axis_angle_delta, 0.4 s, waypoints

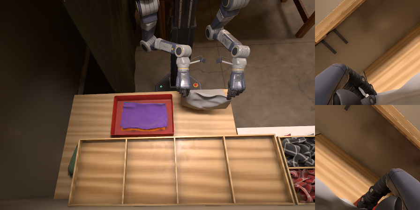R 415 -23 220, 29 -1 -96, 96 -1 29, 0, tips 14 35 124, 24 47 124, 6 48 125, -10 43 56, -22 41 51. L 434 220 221, 30 -3 -95, -95 12 -30, 0, tips 21 -49 121, 25 -59 127, 5 -36 116, -10 -43 56, -22 -42 51. Base. Camera 884 -131 1134, -41 -5 -91, 1 100 -6

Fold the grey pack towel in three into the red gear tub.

right position: 2.0 -0.2 5.7; rotation: 0.08 -0.95 0.30 4.6; thumb: 0.7 4.1 -2.3; index: -0.8 -1.9 -1.1; middle: -0.3 -2.1 -1.4; ring: 0.0 0.0 0.0; little: 0.0 0.0 0.0
left position: 0.9 -0.2 5.7; rotation: -0.20 -0.98 0.01 4.3; thumb: 0.1 -3.0 -2.0; index: -0.7 2.8 -1.4; middle: -0.1 0.2 -0.2; ring: 0.0 0.0 0.0; little: 0.1 0.0 0.0
base: 0.0 0.0 0.0
